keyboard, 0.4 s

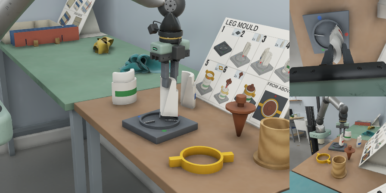R 68 375 1184, -1 100 -1, 78 2 62, 20. Camera 510, 0 33 94, 100 1 0

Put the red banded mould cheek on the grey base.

> a1 f7 s2 e1 x20
